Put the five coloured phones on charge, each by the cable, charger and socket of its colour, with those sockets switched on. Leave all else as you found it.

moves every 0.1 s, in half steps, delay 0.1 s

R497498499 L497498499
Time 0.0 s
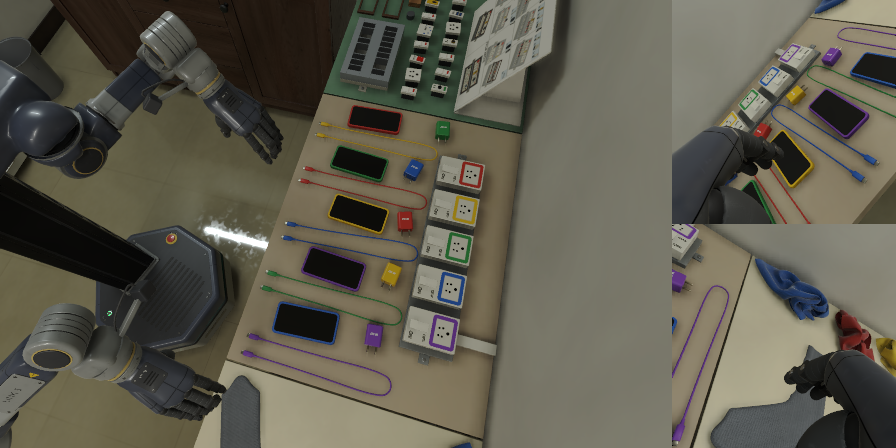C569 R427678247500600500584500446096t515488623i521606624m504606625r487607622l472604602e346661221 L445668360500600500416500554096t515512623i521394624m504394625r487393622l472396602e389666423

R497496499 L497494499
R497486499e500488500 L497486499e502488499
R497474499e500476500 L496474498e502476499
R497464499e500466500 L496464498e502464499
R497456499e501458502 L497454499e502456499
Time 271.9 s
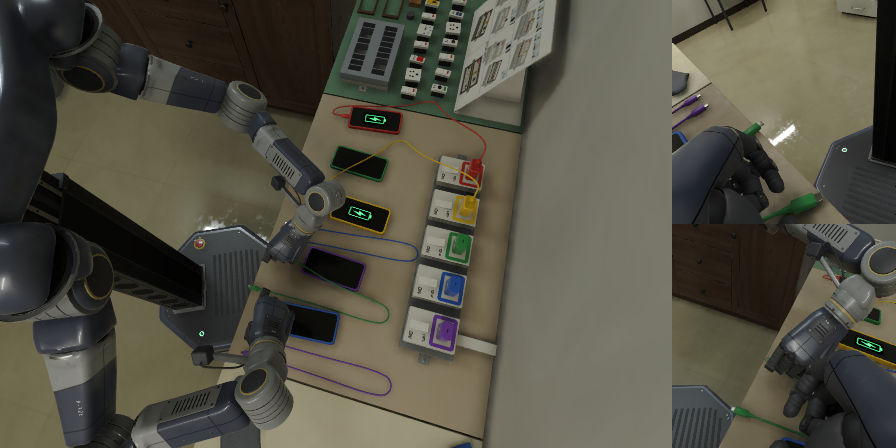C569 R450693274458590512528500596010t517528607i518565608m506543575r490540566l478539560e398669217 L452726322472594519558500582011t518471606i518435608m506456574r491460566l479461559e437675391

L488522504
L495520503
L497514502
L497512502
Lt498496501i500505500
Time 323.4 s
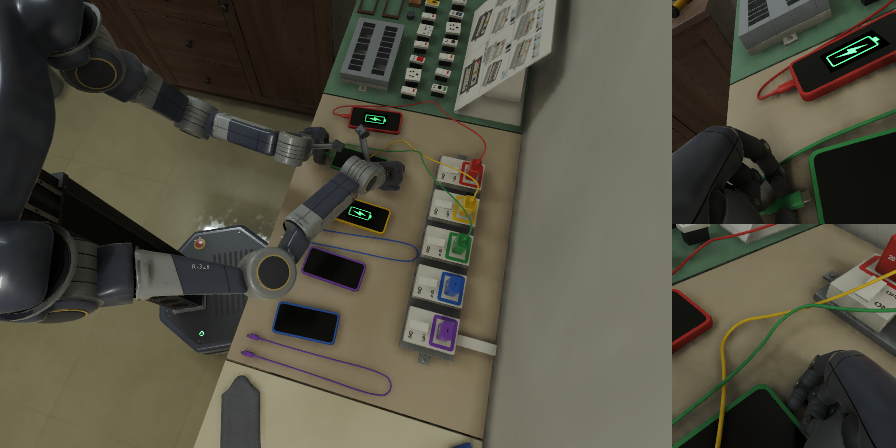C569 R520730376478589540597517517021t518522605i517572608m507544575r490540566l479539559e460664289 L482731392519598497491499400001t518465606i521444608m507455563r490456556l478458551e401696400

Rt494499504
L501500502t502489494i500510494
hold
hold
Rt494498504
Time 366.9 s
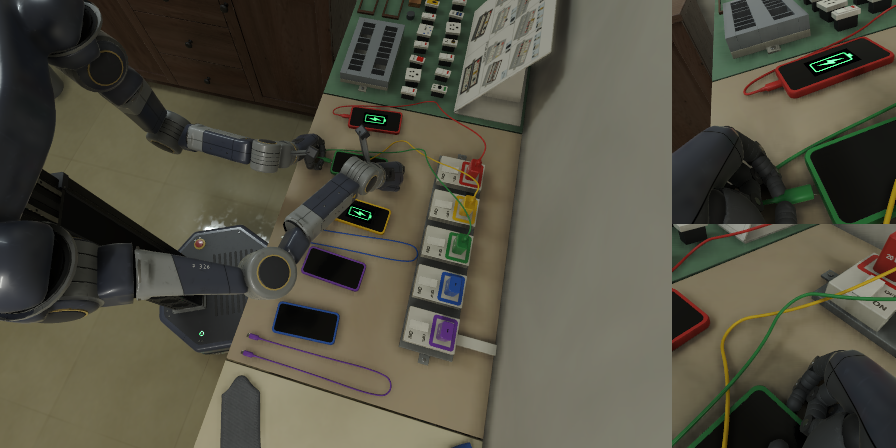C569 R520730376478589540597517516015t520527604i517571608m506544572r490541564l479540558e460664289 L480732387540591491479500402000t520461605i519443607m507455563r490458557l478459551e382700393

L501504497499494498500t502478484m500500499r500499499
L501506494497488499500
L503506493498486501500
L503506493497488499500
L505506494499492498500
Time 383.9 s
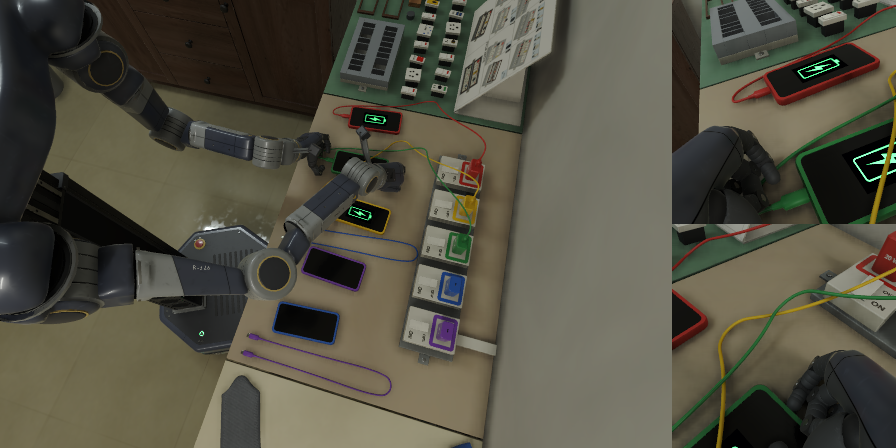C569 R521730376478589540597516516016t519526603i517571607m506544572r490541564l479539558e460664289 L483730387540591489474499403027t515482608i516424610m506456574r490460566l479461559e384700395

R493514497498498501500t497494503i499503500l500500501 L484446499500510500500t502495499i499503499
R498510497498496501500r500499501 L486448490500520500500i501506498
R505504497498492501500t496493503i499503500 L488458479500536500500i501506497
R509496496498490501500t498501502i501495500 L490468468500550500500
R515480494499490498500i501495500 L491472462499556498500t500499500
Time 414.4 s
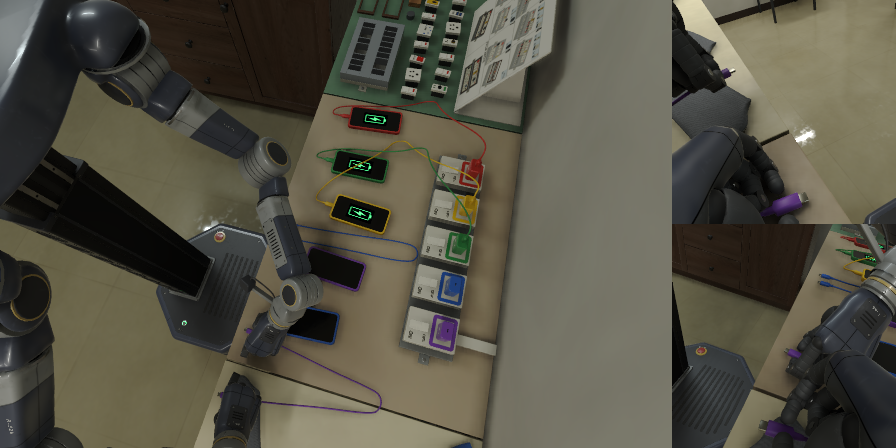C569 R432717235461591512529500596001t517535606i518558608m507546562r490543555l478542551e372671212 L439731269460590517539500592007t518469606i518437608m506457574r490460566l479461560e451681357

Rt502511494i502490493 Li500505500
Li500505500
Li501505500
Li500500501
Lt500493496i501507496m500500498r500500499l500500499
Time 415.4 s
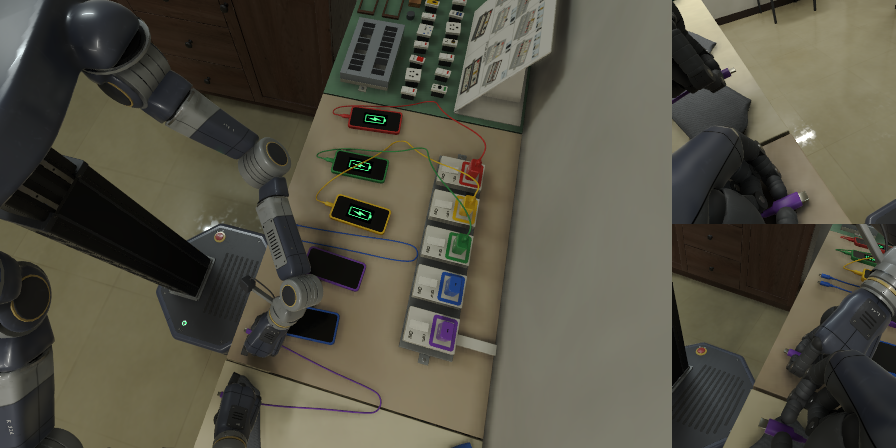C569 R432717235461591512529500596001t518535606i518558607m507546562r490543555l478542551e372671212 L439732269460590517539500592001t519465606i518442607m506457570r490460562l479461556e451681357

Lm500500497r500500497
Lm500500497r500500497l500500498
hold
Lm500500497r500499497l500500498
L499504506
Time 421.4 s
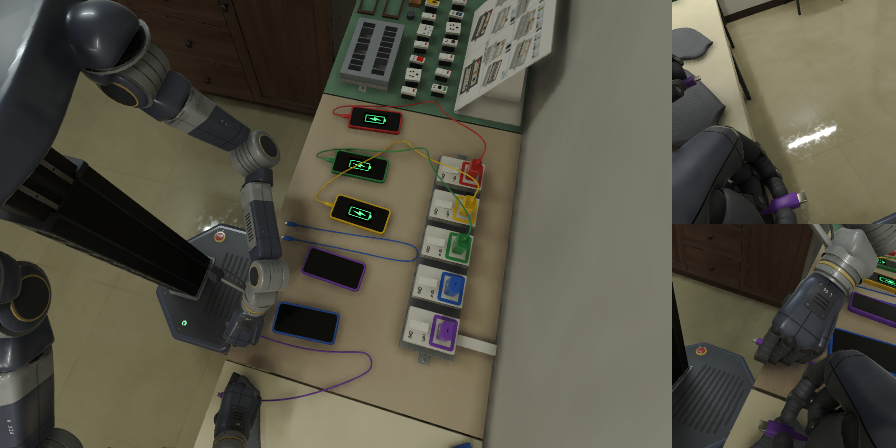C569 R432717235461591512529500596001t517535606i519558608m507546562r490543555l478542551e372671212 L427733273463592511528500596000t518465606i519444608m507456568r491460561l479460555e443689368

L498496501m500500497r500499497l500499498
L498492501
L499480503m500500497l500499498
L499470503m500499498r499499499
L499462503
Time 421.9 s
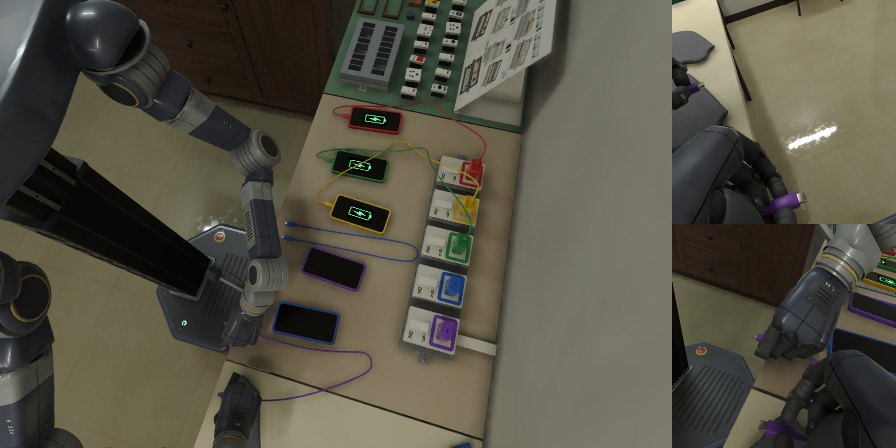C569 R432717235461591512529500596001t517535606i519558608m507546562r490543555l478542551e372671212 L427729273463592510528500596000t518465606i519444608m507456564r490459557l478459552e444689368

L498460501
L498466501r500499499l500499499
L497478502
L498488504
L499496503
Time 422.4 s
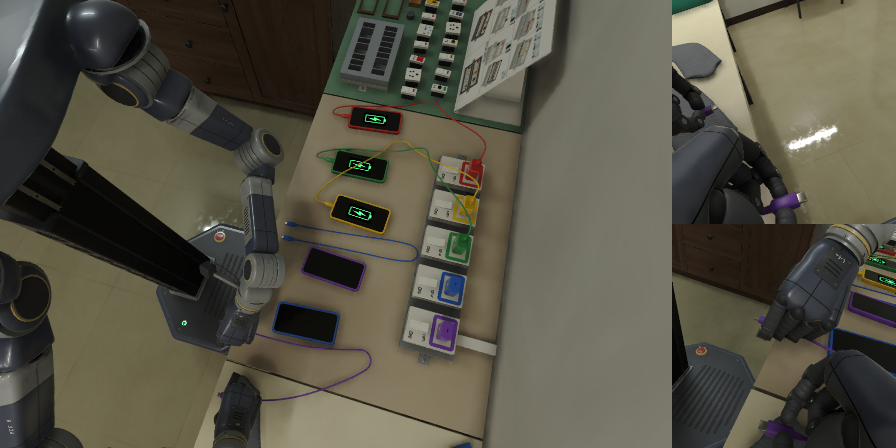C569 R432717235461591512529500596001t517535606i519558608m507546562r490543555l478542551e372671212 L426722273463592510528500596000t518465606i519444608m507455563r490458556l478458551e446687367

hold
L498500501500502500500
hold
hold
R500492500e500490493 L503490505498498497500
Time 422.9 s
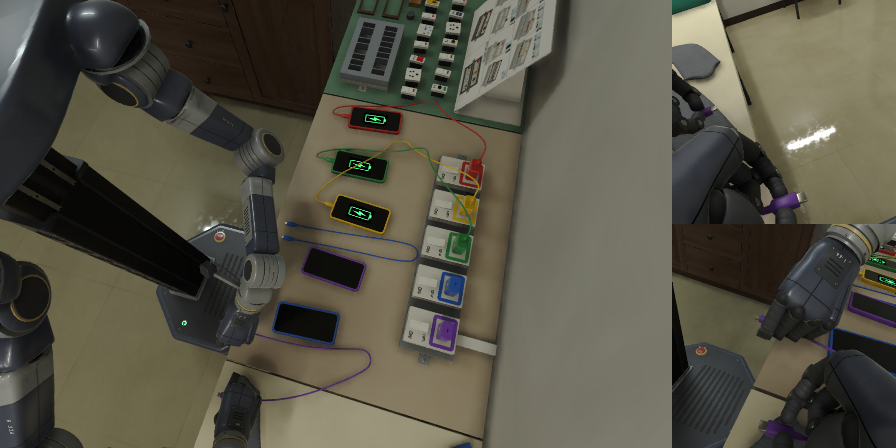C569 R432717235461591512529500596001t517535606i519558608m507546562r490543555l478542551e372671212 L426722272463592511529500596000t518465606i519444608m507455563r490458556l478458551e446687367

R501482497502500499500e501482487 L508478509497494492500
R503466493503502498500e501472480 L514460513497490485500e511492516
R505450489e501466477 L519444516497488478500
R506436484502502496500e501454473 L526426521495484472500t502487493i503513492r500499500
R507426483505504497500e501448473 L530416523493482469500t502485491i503515490
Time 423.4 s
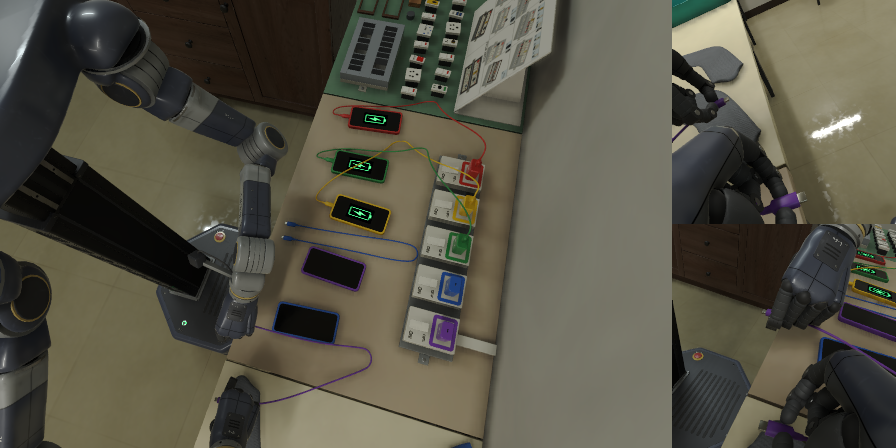C569 R433709233462591514530498595001t517535606i519558608m507546562r490543555l478542551e372665208 L431711275475597506520500598000t518465606i519444608m507455563r490458556l478458551e448686370

R509424482505504497500e502440472 L534414525493480466500t502483490i504517489
R511424480505504497500i502490493e507444475 L537416525496480466500t502480488i504518487
R510426476505504497500e506450481 L543418526498480465500t503478486i505520486
R512428472505504497500e509444482 L547422529499480464500t503477485i505521485
R516428470505504497500i502490494e514448485 L549428532500480466500
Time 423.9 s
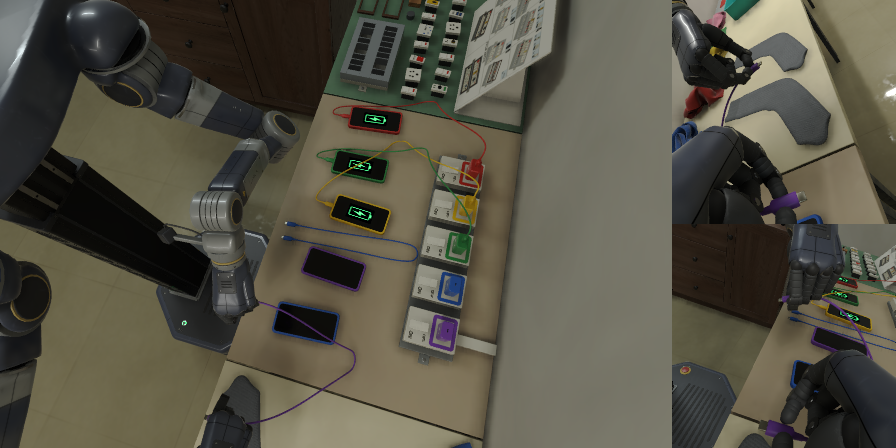C569 R436688227466592520533492594001t517535606i519558607m507546562r490543555l478542551e372650201 L444688281508600499501501600000t518464606i519444607m507455563r490457556l478458550e456679372

R516430467505504497500e518458490 L553432531500480466500
R516432467505504497500e523458491 L556434532503480466500
R516434467505504497500e519446492 L553434531506482467500
R516442470505504497500e518452495 L547442529506484469500t503479486i504519487m500500499
R512452475503502498500e519472499 L539452524503486473500t503480487i504518488
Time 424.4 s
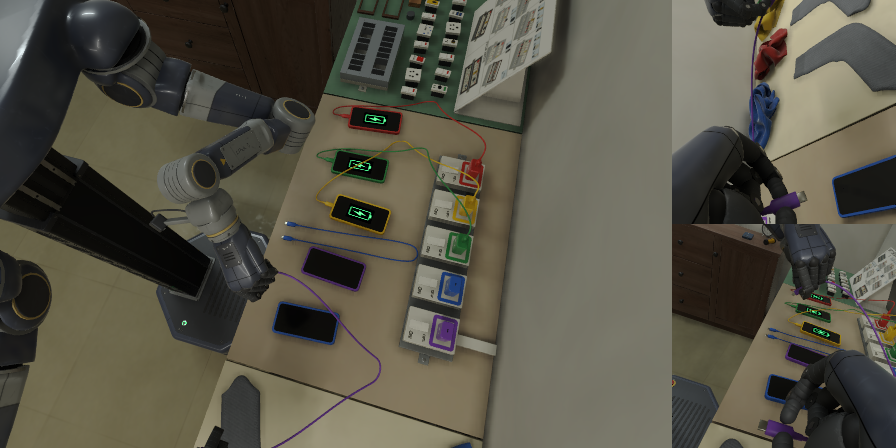C569 R441669217470592526537486592001t517535606i519558607m507546562r490543555l478542551e376636197 L460669290539592506483501598000t518464606i519444607m507455563r490457556l478458550e467665370

R506466484502502499500e519486499 L526466516502490482500t502482489i503516490r499500499
R504478492e510486500 L515480511502494489500t502486492i503513492m500499499r499499499
Lt501490495i502510495
R498498501500500500500 L501498504t501490494
Lm500500501
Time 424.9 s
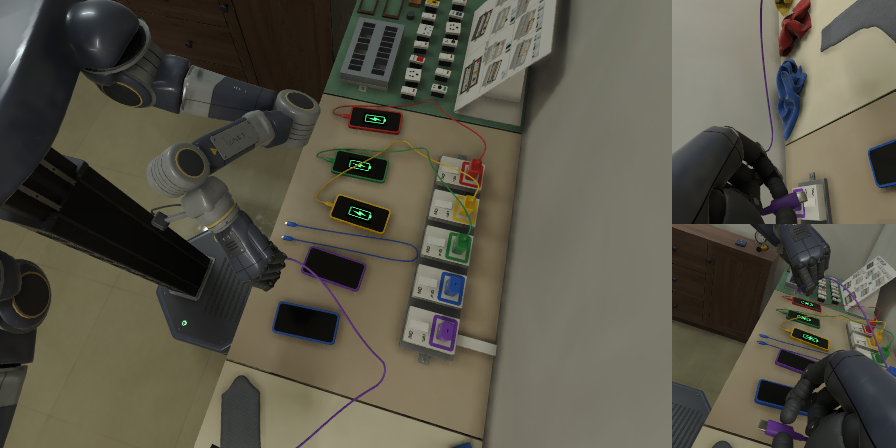C569 R443663213472592528538484591001t517535606i519558607m507546562r490543555l478542551e379630197 L466663293549586510476502597001t518465606i521444608m507454562r489456555l478458550e470658369

hold
hold
hold
B500501499
B498504494
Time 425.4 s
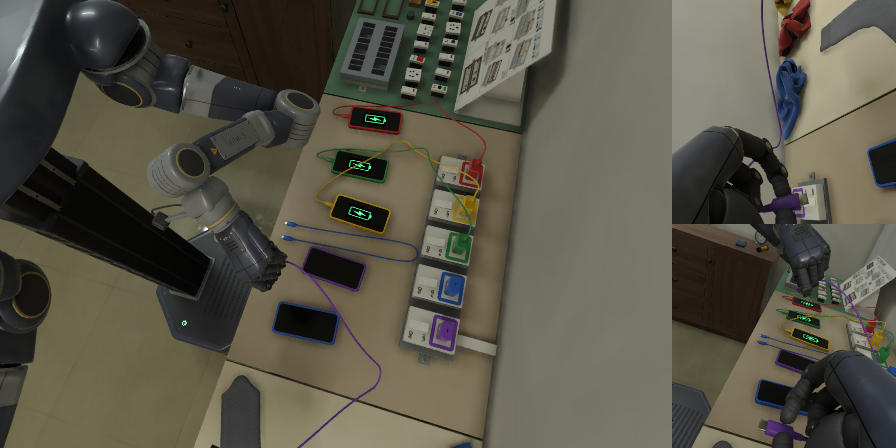C569 R443663213472592528538484591001t517535606i519558607m507546562r490543555l478542551e379630197 L466663293549586510476502597001t518465606i522444608m507454563r489456555l478458550e470658369

B495511484
B492519473
R496494508 B489527463
B486534454
Lt503489494i499510494 B484540445
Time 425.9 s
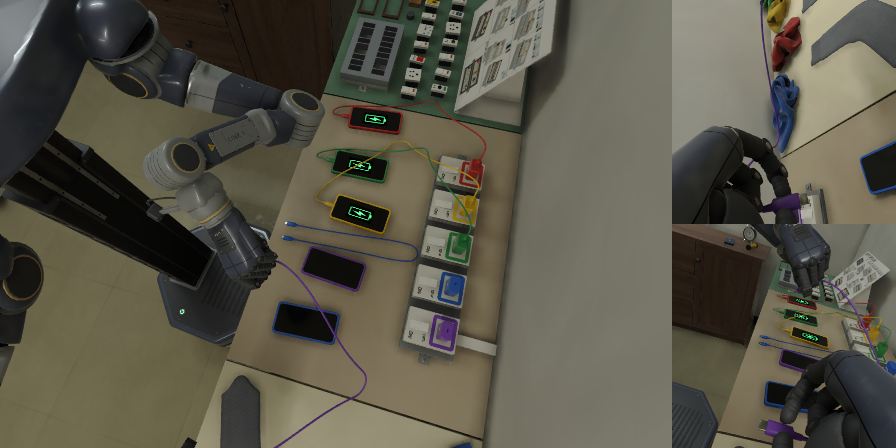C569 R428663218475592531548484586001t517535606i519558607m507546562r490543555l478542551e363630210 L460663295550586504488502599001t518465606i522444608m507454563r489456555l478458550e473658370

B483544438
B482548433
Rt502511495 B481552428
B480555425
L501498504 B480555423
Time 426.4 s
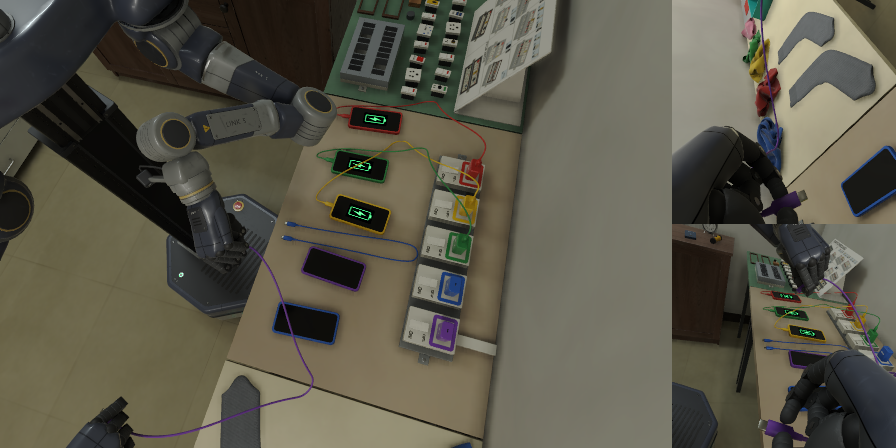C569 R396663236484592536569484570001t517535607i519558607m507546562r490543555l478542551e331630245 L447663301549586491515502599001t519465606i519444608m507454563r489456555l478458550e480658371

B480555423
B480554425
B481552428
B482549432
B483545438
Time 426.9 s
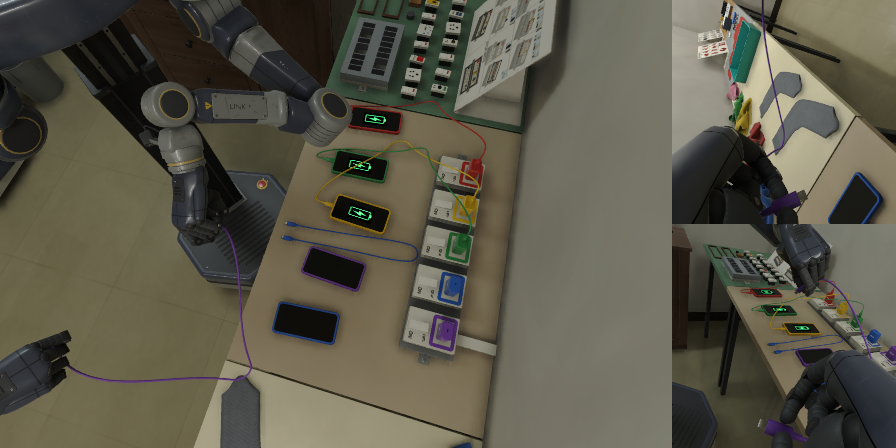C569 R371663261494592539585484550001t517535607i519558607m507546562r490543555l478542551e313630282 L437663310545586478540502592001t519465606i519444608m507454563r489456555l478458550e486658369

B485539446
B487533454
B489526463
B492519472
B495512483
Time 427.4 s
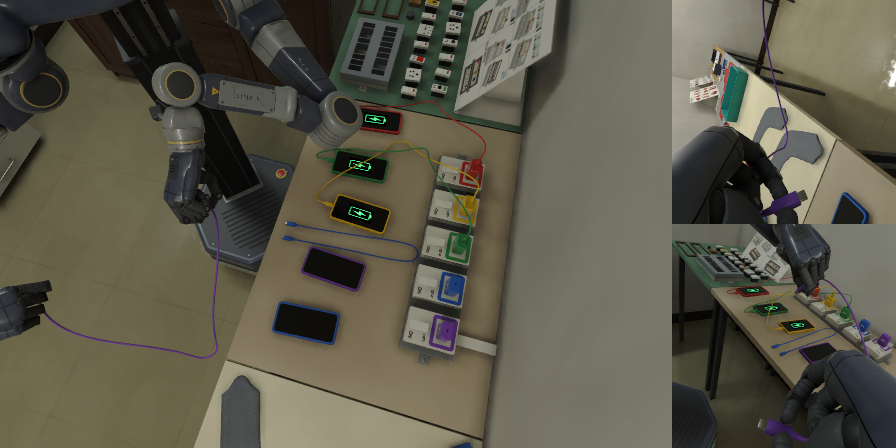C569 R358662282501592540593484533001t517535607i519558607m507546562r490543555l478542551e304631316 L432663319540586470556502583001t519465606i519444608m507454563r489456555l478458550e491658367

B498505493
hold
hold
R507502503 L509502499499500498500
R519506506 L524504496498498497500
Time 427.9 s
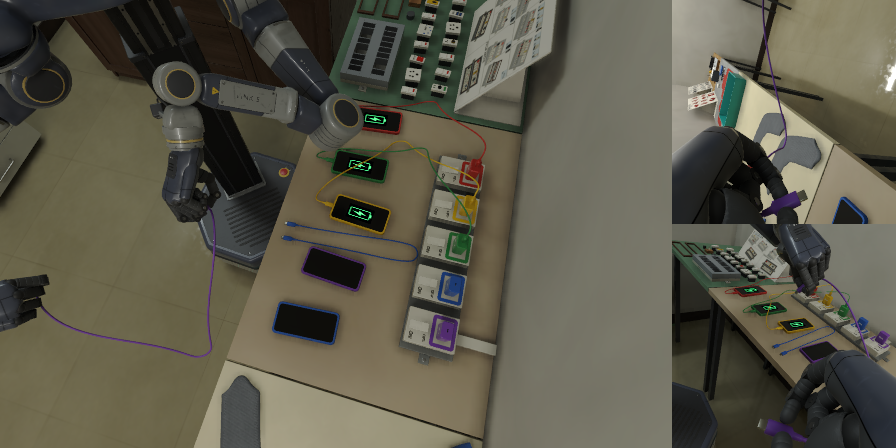C569 R357663284502592540594484531001t517535607i519558607m507546562r490543555l478542551e303631321 L432663318540586469558502582001t519465606i519444608m507454563r489456555l478458550e493658367

R537514508499502498500 L547510487495496493500
R551522506 L566518476493496490500
R564528504501502497500e522520482 L579524467492494488500
R571532504e523518484 L589526463491494487500t500488494i502511493
R571534504501502497500e526518482 L593526462491494487500
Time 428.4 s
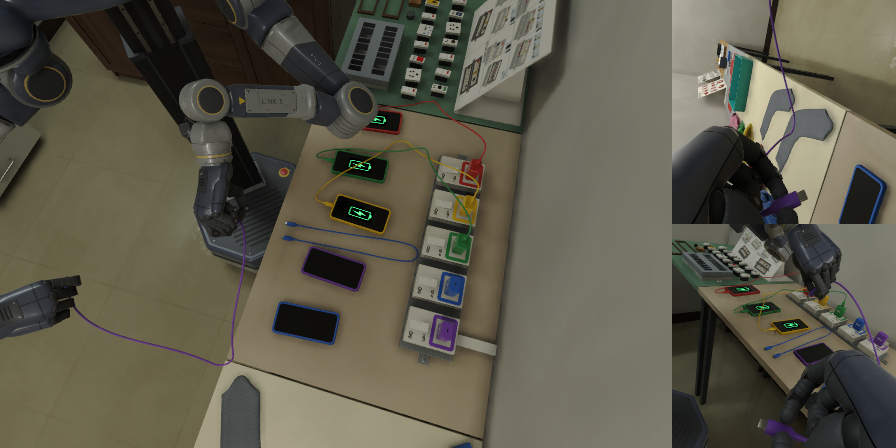C569 R372670285504592540594483530001t517535607i519558607m507546562r490543555l478542551e307635318 L451668311550580467554502584001t519465606i520444608m507454563r489456555l478458550e502662379

R571534507 L593524462493494486500t501486492i502513491
R571534507498502497500t502511494 L593524462491494484500t503483491i499515490
R572534506498504497500 L593524462490494485500t505482490i500517488e522504546
R572534506t502512493i502489493 L593524462491494487500t505480488i504519486
R571534504501502497500e540518480 L593524462493494486500t504478486i505520485
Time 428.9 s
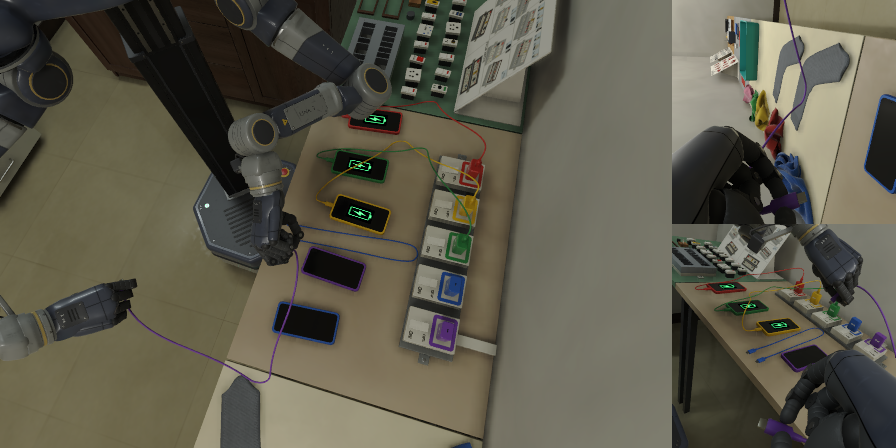C569 R390679285507592540594481528001t518535607i519558607m507546562r490543555l478542551e314641314 L475674300561570464549501587000t518464605i519444607m507454563r489456555l478458550e508664391

R571534504499502496500t502511494i501490494e541516482 L593526462491492484500
R571534504t502512493i500489493e543522485 L592526461491492484500
R572534506498502497500i500490494e546520483 L590524462493494486500
R572534506499504496500t501511493e547518484 L592524461493494486500
R569534505 L592524461491494484500
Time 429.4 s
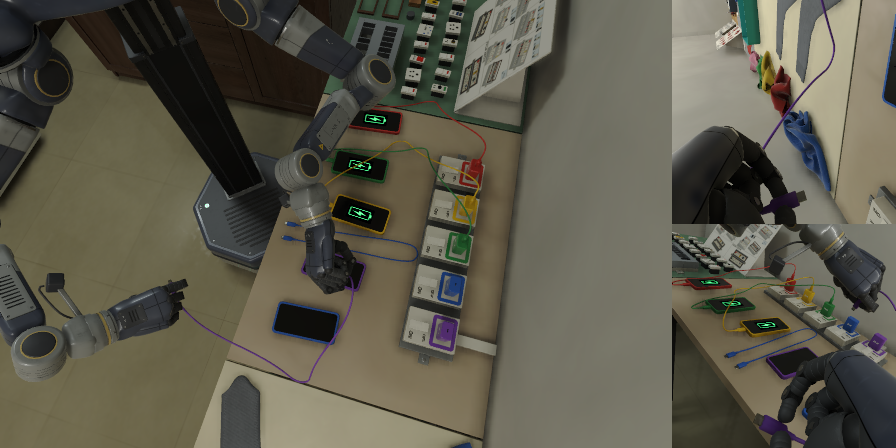C569 R412690286510591540594478527001t518535607i522557607m507546562r490543555l478542551e328647308 L504682287574557465543500590000t518464605i519444607m507454563r489456555l478458550e511665398

R569534505499502498500 L590526462493494483500
R571534504498502497500i499491495 L590526462494494485500
R571534504499504496500 L591526459493494486500
R569534505e559512491 L591526459491494484500
R569534505499502498500t503513492i501490494e563508493 L589528460493494486500
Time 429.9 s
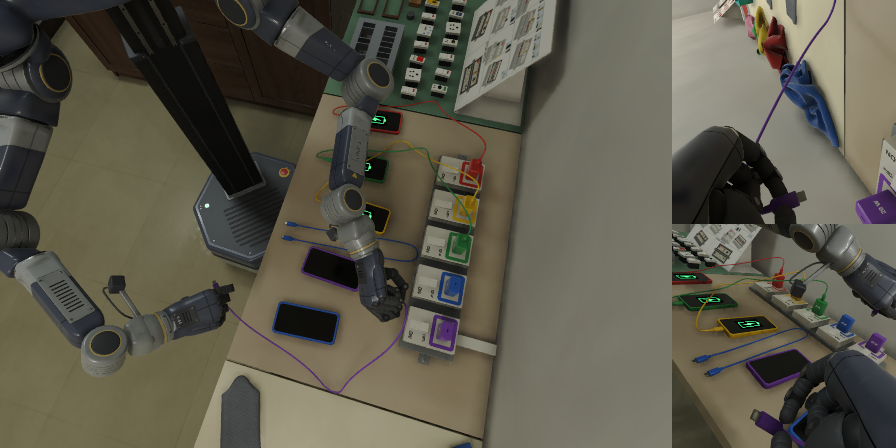C569 R431699287513591540594476525001t518535607i520557607m507546562r490543555l478542551e340652306 L528689277583545467537500593000t518464605i519444607m507454563r489456555l478458550e509665395

R567530505498502497500t502512493i501491495e564510497 L586528462494494485500
R559528505 L578526465494496485500
R544522504501502497500 L559528473495498489500
R528514505 L542528480495498493500
R512506504 L524526488
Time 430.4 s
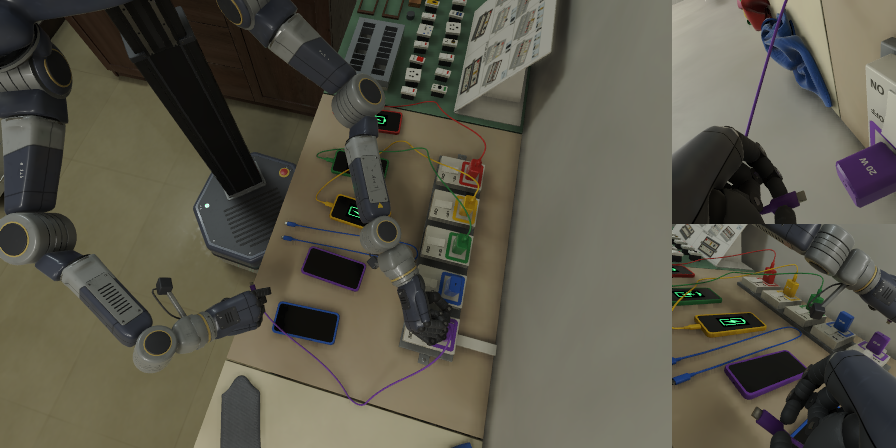C569 R447707288515591540594474523001t518535607i519557607m507546562r490543555l478542551e357655306 L551698267590532469533499594000t518464605i519444607m507454563r489456555l478458550e502666383

L511522495
R498498501 L504514499t503480489
L501506502t503484492i504516489m500500499
L499500503t502489495i503512493m500500498r500499499l500500499
Lt502491496i502510494m500500499r500500499
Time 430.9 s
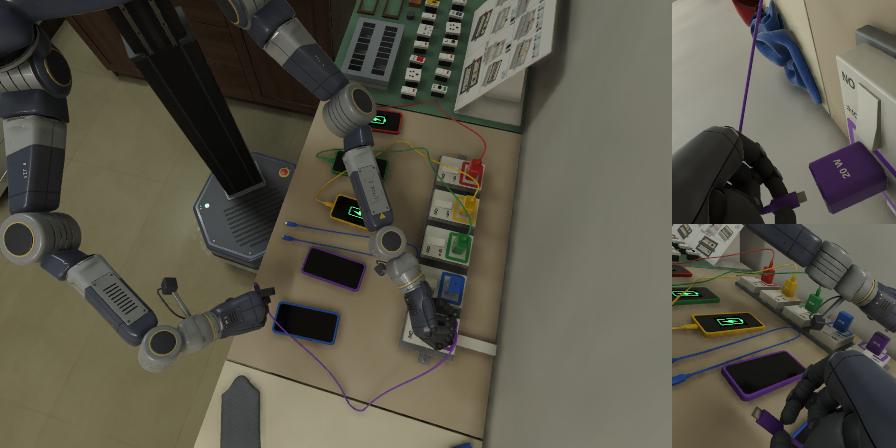C569 R448708287515591539594474523001t518535607i519557607m507546562r490543555l478542551e358655306 L554702266590531469533500594000t518464605i519444607m507454562r489456555l478458550e499667381

Ll501500500
Lm500500501r500501500l500500501
hold
hold
hold
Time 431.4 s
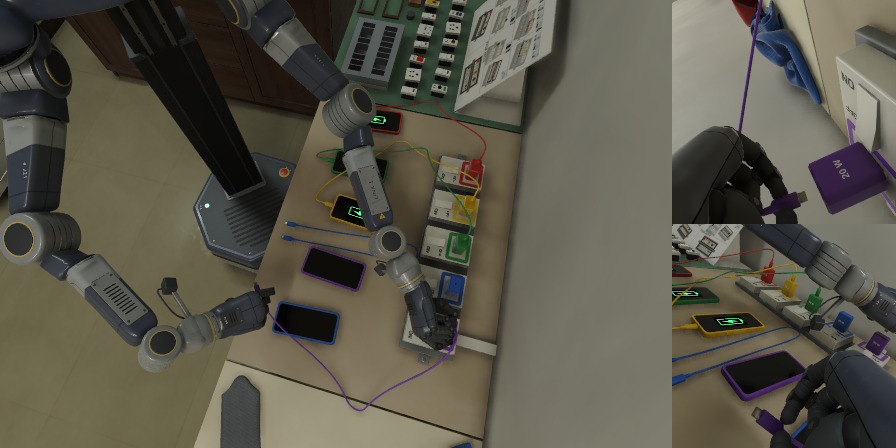C569 R448708287515591539594474523001t518535607i519557607m507546562r490543555l478542551e358655306 L553702266590531469533500594001t518465606i519444607m507454562r490457555l477458550e499667381

hold
R497498502 L497494502
hold
hold
R498498504 L498496504
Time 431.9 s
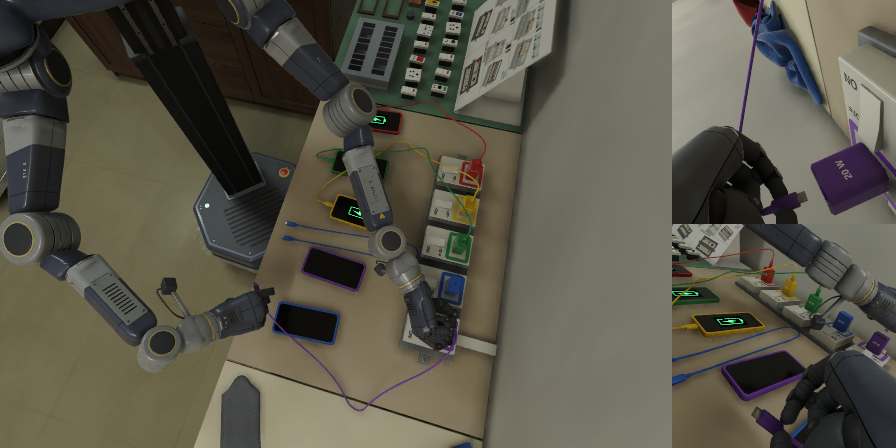C569 R448708287515591539594474523001t518535607i519557607m507546562r490543555l478542551e358655306 L553702266590531469533500594001t518465606i519444607m507454562r490457555l477458550e499667381

hold
hold
L499500503498496501500
L499506503495494503500
L498508504495492503500
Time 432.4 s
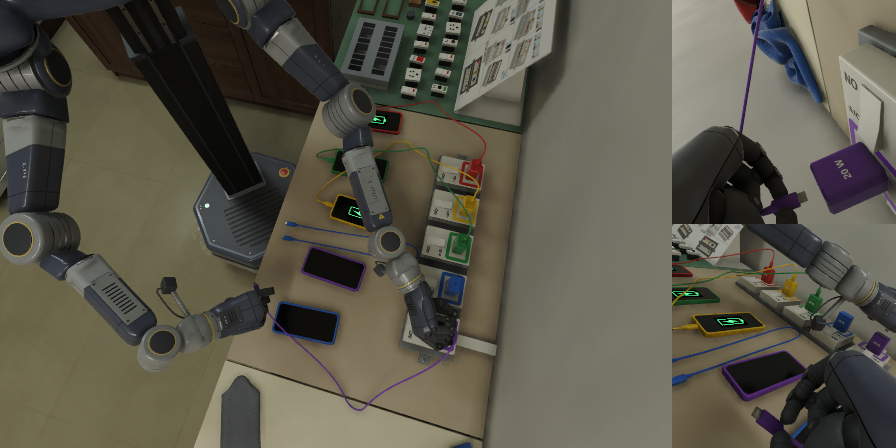C569 R448708288515591539594474523001t518535607i519557607m507546562r490543555l478542551e357655306 L553702266590532470531501595001t518465606i519444607m507454562r490457555l477458550e499668381

L498506504495492503500
L498502504
Ri501492496
hold
hold
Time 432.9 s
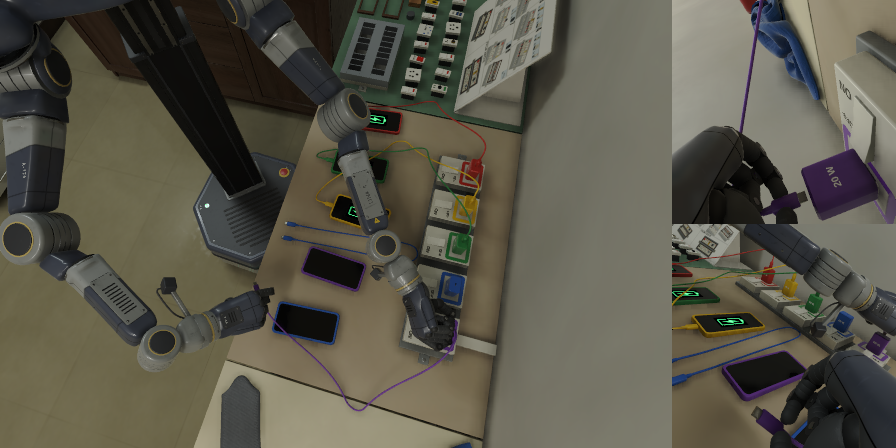C569 R448708288515591539594474523001t518536607i519557607m507546562r490543555l478542551e357655306 L553704266590533473527504596001t518465606i519444607m507454562r490457555l477458550e496669379

Rt501512493i502490496
Rt500508496i501492497
Rt501510494i502490495
Rt499501502i500498502m500498512r500497511l501497509
Rt499499501i500501502
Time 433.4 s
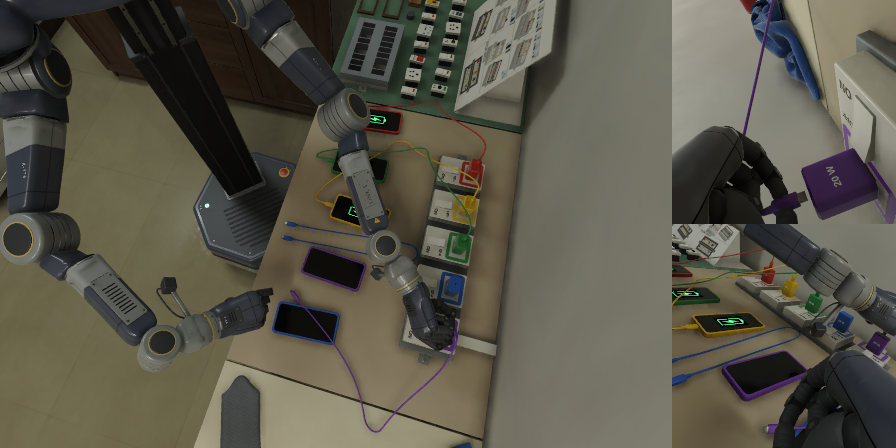C569 R448708288515591539594474523000t519542604i519552605m507545562r490543556l478542551e357655306 L553704266590533473527504596001t518465606i519444607m507454562r490457555l477458550e496669379

Rt500508496i501493497m500499508r500498507l501498506
Rt503518488i504483488m500500499r500501498l501501499
Rt503521485i504481485r500500497l501501497
Rt502517489i503485490m500500497r500500497
Rt502512492i503489493m500500497r500500497l500500498
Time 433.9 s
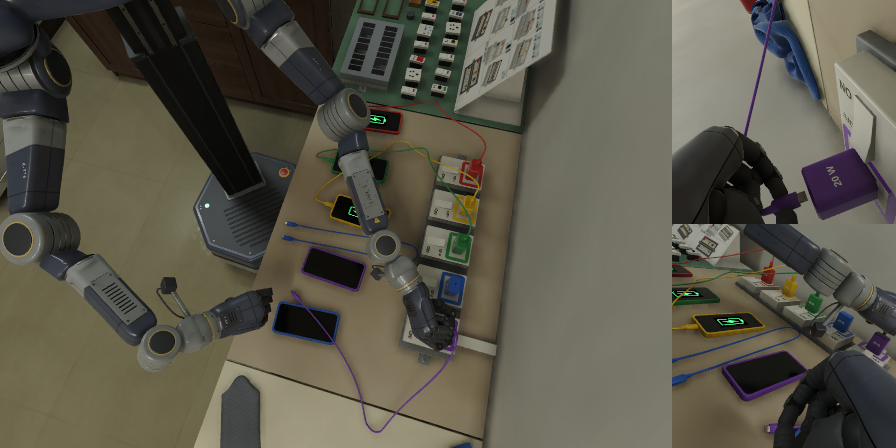C569 R448708288515591539594474523000t518542606i519552607m507543570r490540562l479540556e357655306 L553704266590533473527504596001t518465606i519444607m507454562r490457555l477458550e496669379

Rt501507495i502494496m500500497l500500498
Rt500502498i501498499m500500497r500500497l500500498
Rt499499499i499501500m500500497r500501497l500501498
Rm500500497l500501498
Ri499501500m500501499r499502499
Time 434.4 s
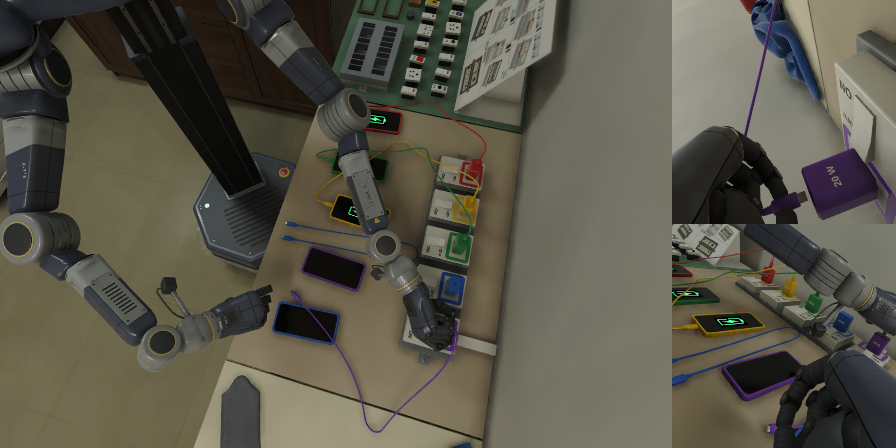C569 R448708288515591539594474523000t518541605i520553607m507543566r490541558l479541553e357655306 L553704266590533473527504596001t518465606i519444607m507454562r490457555l477458550e496669379

Rm500501501r500501501l500500501
Rt501508495i502492495m500500503r500500502l500499502 L499498503501502502500
Rt503517489i503484489m500500502l500499501 L498500501
Rt504520485i503482485m500500498r500501499l500500498 L499500503
Rt503515490i500488491r500501497l501501498 L497500502
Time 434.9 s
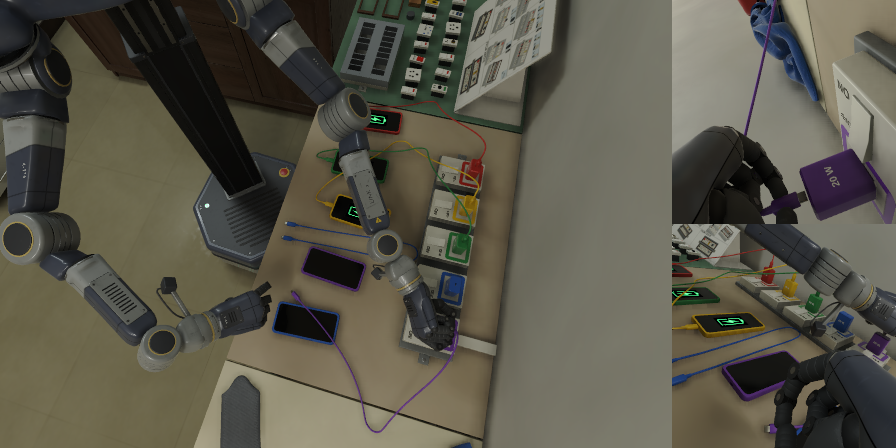C569 R448708288515591539594474523000t517542604i522551606m507544567r490542559l478540554e357655306 L553704266590534472528504596001t518465606i519444607m507454562r490457555l477458550e496669379

Rt503510493i502491494l501501498 L498502504
Rt503505496i502495496m500500497r499501498l500501498 L498504504
Rt502500499i501500499r499501498 L501506504
Rt502497501i501503501m500501497r499501498l500501498 L501508504t502487493i503512492r500500501l501500500
Rm500501501r500499500l500500501 Lt502485492i503514491
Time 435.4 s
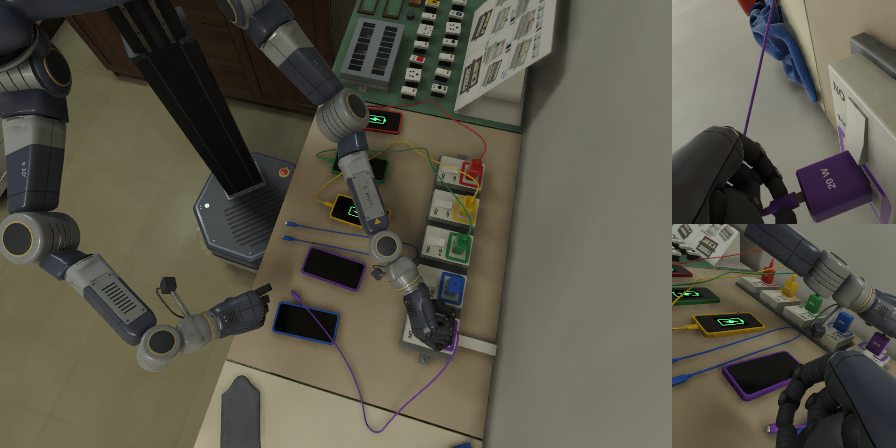C569 R447708288515591539594474523000t517542604i521552606m507544562r490543556l478542551e357655306 L554705266590533472528504596001t518465606i519444607m507454562r490457555l477458550e496669379

Rm500500503r500499502l501499502 Lt503483490i504516489
Rt501508496i501493496m500499505r500499504l501498504 Lt504481489i504518487
Rt503517489i503484489 Lt505479488i505520486
Rt504522484i503481484m500500501r500500501l501500500 Lt505478487i505521485
Rt503517488i502485489m500500497r500501497l500501498 L499504506
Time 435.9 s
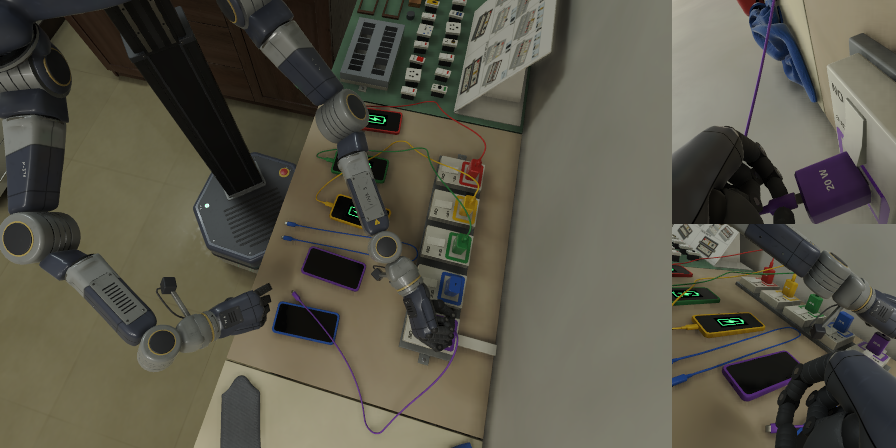C569 R447708288515591539594474523000t516542604i520552606m507544566r490542559l479540554e358655306 L554705266590534472528504596000t517464605i519444607m507454562r490457556l478458550e495669378

Rt503512492i503489492r500501497
Rt503508495i502492495m500500497l500501498
Rt502503498i502497498m500500497r500501498l500501498 L499504506496500501500
Rt501498500i501502500r500501498 L500506507493498500500
Rt501497501i501503501m500501499 L498506508490498500500
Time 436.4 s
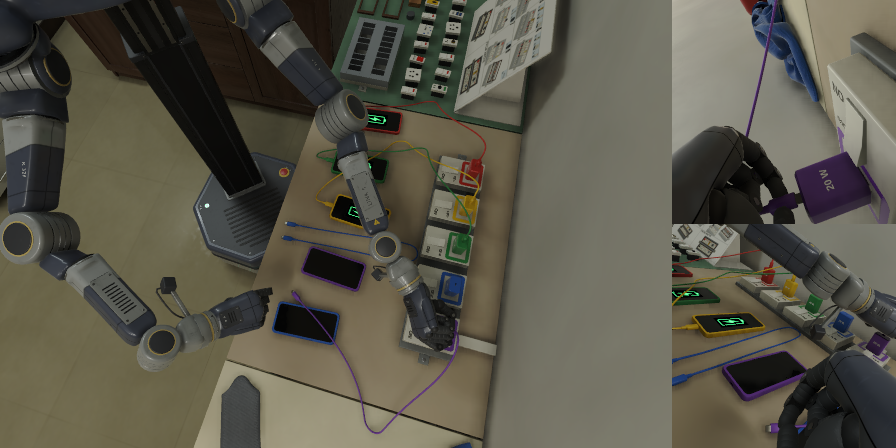C569 R447708288515591539594474523000t516542604i520552606m507544562r490543556l478542550e358655306 L554705266590533471528506596000t517464605i519444607m507454562r490457556l478458550e495670379

Rm500500503r500499502l501499502 L498508508491498501500
Rt501501499i500498499m500500505r500498504l501499503 L500510507494498502500
Rt502512493i502488493l501499504 L499510506497500502500
Rt500500501i499499501m499499510r500498509l501498508 L499510506
L500512507500500500500
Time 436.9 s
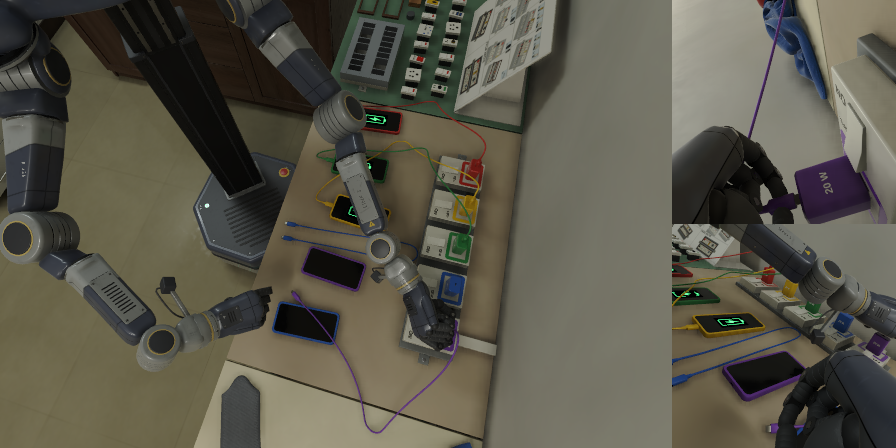C569 R447708288515591539594474523000t517542603i519552606m507544566r490542559l479541553e358655306 L554706266590532470527513595000t516464605i519444607m507454562r490457556l478458550e494671379

Ri500502502 L497512507501502494500
Rt500496501i500503501 L497512507
Rt501505496i501495496m500501499r500500499l500500499 L500512507501500502500
Rt503514490i503486489m500500497r500500497l500500497 L500510507501498504500
Rt504522484i504481483
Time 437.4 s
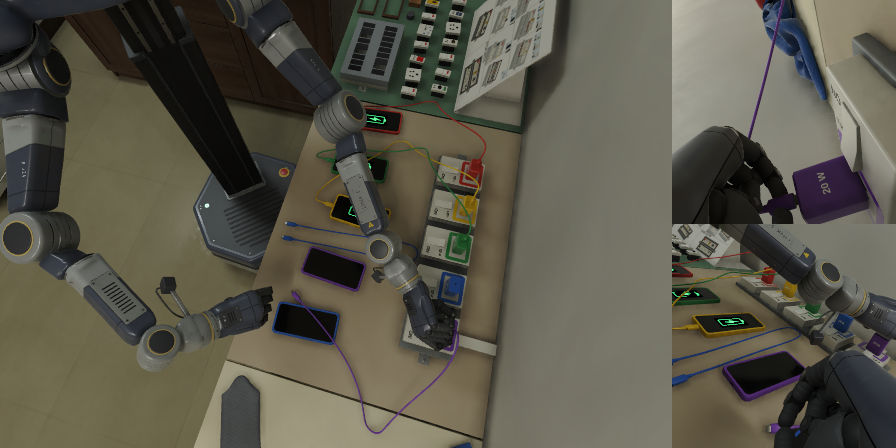C569 R447708288515591539594474523000t517541604i520552606m506544573r490540565l479539559e358655306 L554706266590531469528512595000t516464605i519444607m507454562r490457556l478458550e494670379

Rt504518487i504485487m500500497r500500497l501500497
Rt503513491i503489491m500500497r500500497l501501498
Rt502509494i502492494m500500497l501501498
Rt501504497i501496497m500500497r500500497l500500498
Rt501499500i501501500m500500497l500500498
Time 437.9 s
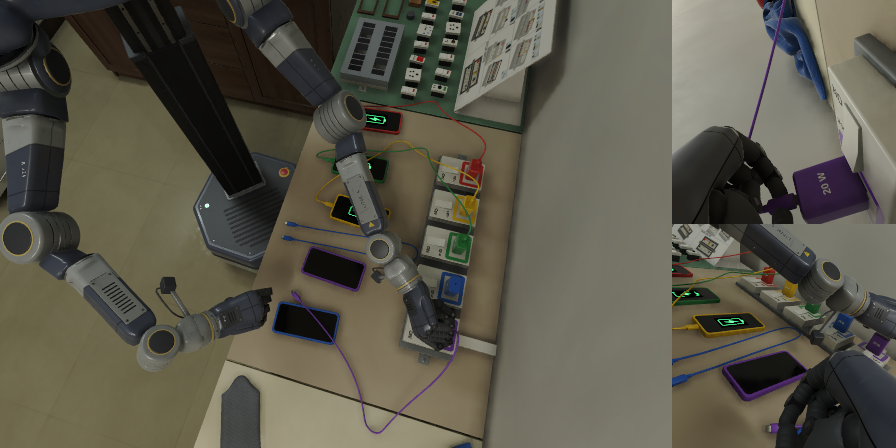C569 R447708288515591539594474523000t517542603i519552606m506543568r490540561l479540555e358655306 L554706266590532470528513595000t516464605i519444607m507454562r490457556l478458550e494671379

Rt500496502i500504502m500500497r500501497l500500498 L500510507499500498500
Rt500496502m500500497l500501498 L498512508496498498500
Rt500500499i500500499m500501499r500502499l500501500 L498512508493498497500
Rt502511493i502489493m500501501r500501501 L498512508492500496500
Rt503520486i504481486r500501501 L500514510493498497500
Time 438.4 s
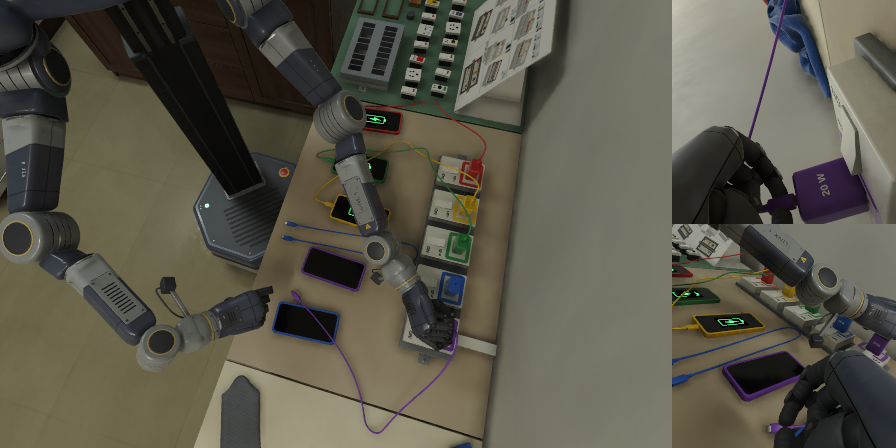C569 R447707288515591539594474523000t517539604i520554606m506544564r490542558l479541553e358655306 L554706266591528469527516595000t516464605i519444607m507454562r490457556l478458550e494670379

Rt503519487i504483487m500500499r499501499l500501499 L501516509496498501500
Rt503515490i504486490m500500497r499501497l500501498 L500516507497498502500
Rt502511493i503490493 L500518507t508479488
Rt501506496i502494496m500501497r500501498l500501498 L500518507500502500500
Rt501501499i501498499m500501497r500501498l500501498 L500518507502504496500
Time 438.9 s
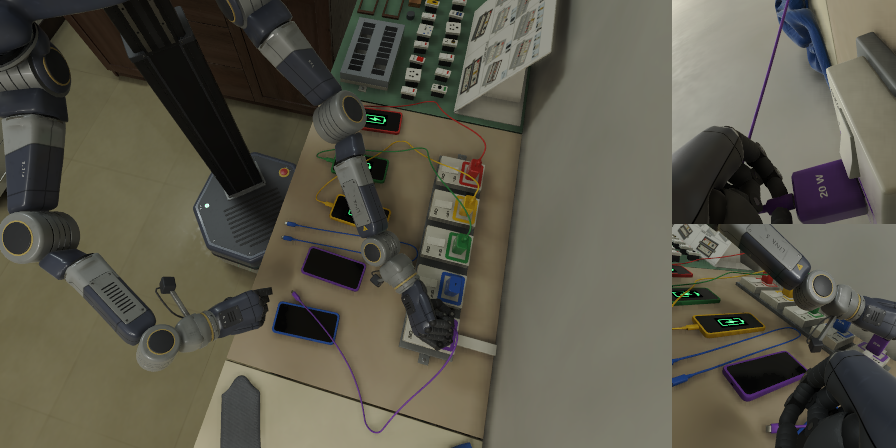C569 R447707288515591539594474523000t517542603i519552605m506544563r490543556l478542551e358655306 L554706267591527468527521594000t515463605i519444607m507454562r490457556l478458550e494670378

Rt500496501i500502501r500501498 L500520507504502495500
Rt499495502i497504503m500500501r500500499l500499500 L500520507503500501500
Ri498503502m500499504r500499502l501499502 L500518507501498504500
Rt501506497i501494497m500499506r500498504l501498504
Rt502517490i503484489
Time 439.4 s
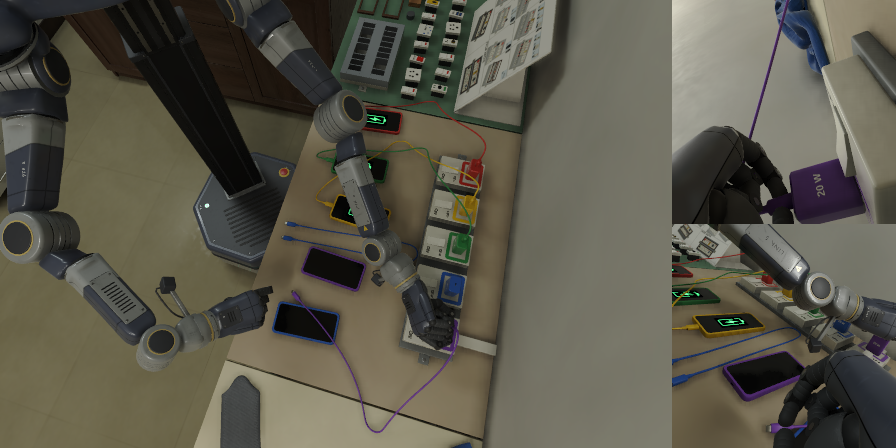C569 R447708288515591539594474523000t517538604i520554607m506544564r490542557l478541551e358655306 L554707267591526468527520594000t516464605i519444607m507454562r490457556l478458550e495670378

Rt504522485i504480484m500500501r500500501l501500501
Rt503518488i503484488m500501497r500501498l500501498
Rt503513491i503488491m500500497
Rt502509494i502492494m500500497r500501498
Rt502504497i502496497m500501497r500501498l500501498 L500516507502500499500
